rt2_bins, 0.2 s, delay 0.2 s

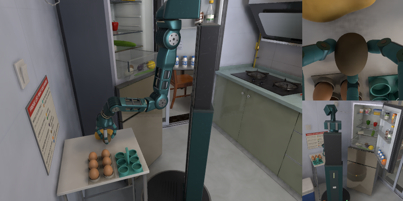R 405 174 873, 1 -1 -100, -98 21 -2, 49, tips 0 -34 152, 27 15 152, -29 17 152. Base. Camera 16 1031 1529, 14 -90 -42, -99 -14 -2

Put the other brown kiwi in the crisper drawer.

0 139 104 155 126 122 107 196 128 128 128 128 128 128 127 127 128 128 128 128
